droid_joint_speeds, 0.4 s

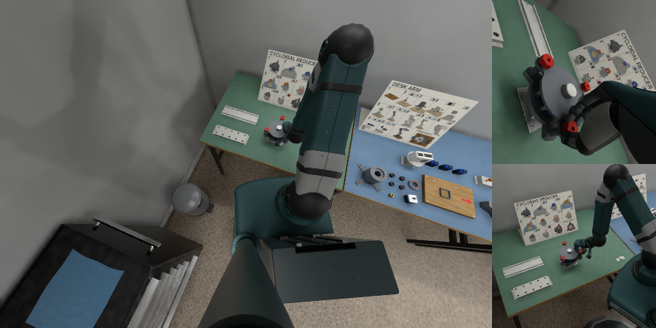R joints 13 47 136 -42 -21, 460 -92 126, 2 -22 -97, 100 5 0, 16, tips 12 31 124, 22 59 125, 4 64 125. Torso joints 801. Base. Camera -5 170 926, 36 -2 -93, -7 -100 0

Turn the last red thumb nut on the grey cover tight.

[0.07, -0.01, -0.02, 0.09, 0.65, 1.00, 0.003, -0.001, -0.001, 0.001, 0.003, 0.000, -0.001, -0.002, -0.002, 0.000, 0.000, 0.000, 0.000]
